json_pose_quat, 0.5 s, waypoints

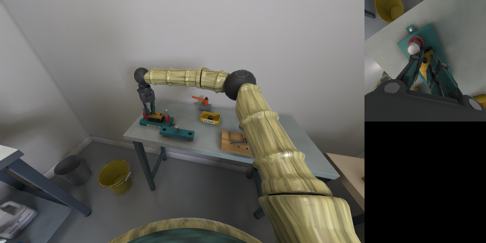R 829 130 942, 5 -1 -100, 43 -90 4, 18. Camera 136 -10 1385, 78 -8 -62, -10 -99 0
{"arm": {"position": [0.829, 0.130, 0.942], "rotation": [0.013, 0.975, 0.222, 0.024], "gripper": 0.018}}

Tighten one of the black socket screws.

{"arm": {"position": [0.829, 0.131, 0.935], "rotation": [0.014, 0.975, 0.222, 0.024], "gripper": 0.019}}
